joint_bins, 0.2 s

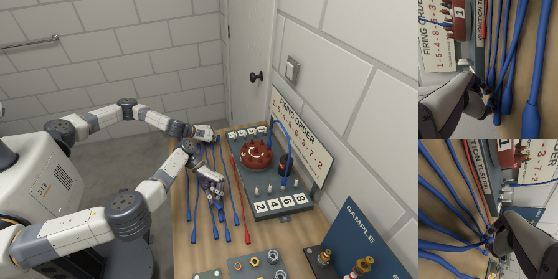R joints 91 -7 -106 62 50 -102 60, 632 -18 858, -7 -68 -73, 99 -11 0, 0, tips 3 32 123, 17 49 125, 6 45 62, -10 43 55, -22 42 51. L joints 61 56 -69 102 23 -68 15, 646 357 834, 28 63 -73, -91 41 0, 14, tips 14 -26 124, 15 -67 126, 6 -43 74, -10 -41 66, -21 -39 59. Torso joints 582. Base. Camera 630 -478 1580, 1 74 -67, 99 -10 -10

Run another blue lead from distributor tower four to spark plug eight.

128 128 128 129 128 128 128 0 128 128 128 128 128 128 128 128 128 128 128 128 128 128 128 128 128 128 128 128 128 128 22 128 125 128 128 133 127 128 128 128 128 128 128 128 128 128 128 128 128 128
